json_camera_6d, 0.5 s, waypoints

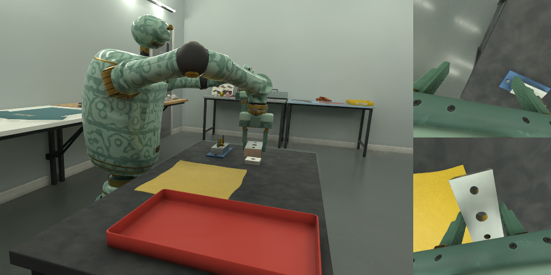R 167 35 1048, -4 98 18, 97 8 -23, 56. L 188 -118 1547, -4 98 20, -10 19 -98, 110. Base. Camera 347, 4 -98 -20
{"right": {"position": [0.167, 0.035, 1.048], "rotation": [0.240, -0.168, 0.956, 0.970, 0.082, -0.229], "gripper": 0.056}, "left": {"position": [0.188, -0.118, 1.547], "rotation": [0.994, 0.063, -0.092, -0.102, 0.195, -0.976], "gripper": 0.110}, "base": [0.000, 0.000, 0.000]}

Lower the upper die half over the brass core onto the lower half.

{"right": {"position": [0.112, -0.006, 1.229], "rotation": [0.271, -0.167, 0.948, 0.962, 0.085, -0.260], "gripper": 0.046}, "left": {"position": [0.187, -0.118, 1.547], "rotation": [0.994, 0.061, -0.092, -0.102, 0.194, -0.976], "gripper": 0.110}, "base": [0.000, 0.000, 0.000]}
